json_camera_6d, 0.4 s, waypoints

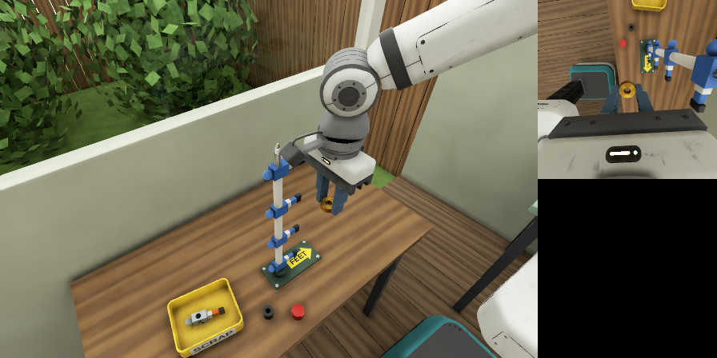R 110 40 516, 3 73 68, -58 -54 61, 29. Camera 751, -3 -73 -68
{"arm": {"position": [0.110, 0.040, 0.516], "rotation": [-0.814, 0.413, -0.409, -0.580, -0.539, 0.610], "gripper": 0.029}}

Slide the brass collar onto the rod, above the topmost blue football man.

{"arm": {"position": [0.077, -0.053, 0.457], "rotation": [-0.809, 0.415, -0.415, -0.587, -0.536, 0.607], "gripper": 0.000}}
